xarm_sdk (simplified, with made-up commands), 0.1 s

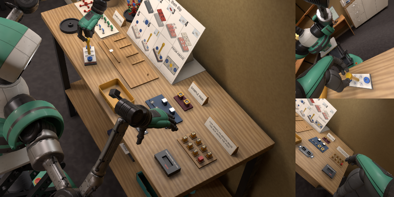R 365 -471 262, 0 0 -100, 100 0 0, 96, tips 15 -12 123, 21 106 124, 4 106 125, -13 107 122, -28 104 102. L 521 216 128, -1 1 -100, 100 3 -1, 16, tips 15 -30 123, 25 -61 125, 6 -59 124, -10 -43 56, -22 -42 51. Base. Camera -129 -1064 1292, 41 52 -75, 79 -61 1
right.set_servo_cartesian([365.4, -471.1, 261.7, -179.9, 0.0, 90.0])
right.set_gripper_position(850)
right.move_thumb(14.9, -12.0, 123.1)
right.move_index(21.1, 105.6, 124.2)
right.move_middle(3.9, 106.3, 125.3)
right.move_ring(-12.5, 106.7, 121.6)
right.move_little(-28.2, 104.4, 102.2)
left.set_servo_cartesian([521.4, 216.1, 127.9, -179.2, -0.4, 91.9])
left.set_gripper_position(139)
left.move_thumb(14.5, -29.7, 123.3)
left.move_index(24.8, -61.4, 124.9)
left.move_middle(6.4, -59.4, 123.9)
left.move_ring(-10.5, -42.9, 55.7)
left.move_little(-22.0, -41.7, 50.8)
base.move(0.0, 0.0, 0.0)

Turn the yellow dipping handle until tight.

right.set_servo_cartesian([364.9, -471.8, 261.5, -180.0, 0.0, 90.0])
left.set_servo_cartesian([523.0, 216.0, 133.0, -179.7, -0.6, 111.7])
left.set_gripper_position(224)
left.move_thumb(14.5, -24.1, 124.3)
left.move_index(24.8, -67.6, 125.0)
left.move_middle(6.4, -67.5, 124.9)
left.move_ring(-10.5, -41.9, 58.2)
left.move_little(-22.0, -40.7, 53.4)
base.move(0.0, -0.1, 0.0)
